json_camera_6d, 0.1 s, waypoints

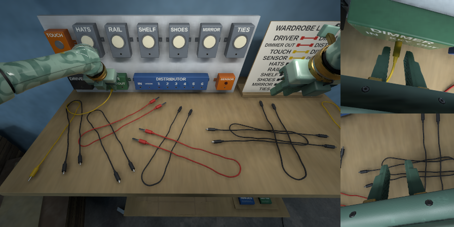R 313 -63 432, -1 24 97, 100 1 1, 26. L -261 -114 670, -1 25 97, 100 1 1, 24. Base. Head 0 45. Camera 468, 0 -71 -71
{"right": {"position": [0.313, -0.063, 0.432], "rotation": [0.006, -0.970, 0.245, 1.000, 0.009, 0.010], "gripper": 0.026}, "left": {"position": [-0.261, -0.114, 0.670], "rotation": [0.010, -0.968, 0.251, 1.000, 0.013, 0.009], "gripper": 0.024}, "base": [0.000, 0.000, 0.000], "head": [0.002, 0.786]}

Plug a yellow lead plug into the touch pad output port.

{"right": {"position": [0.312, -0.063, 0.431], "rotation": [0.001, -0.970, 0.245, 1.000, 0.004, 0.012], "gripper": 0.026}, "left": {"position": [-0.261, -0.113, 0.655], "rotation": [0.005, -0.968, 0.250, 1.000, 0.006, 0.001], "gripper": 0.024}, "base": [0.000, 0.000, -0.001], "head": [0.001, 0.786]}
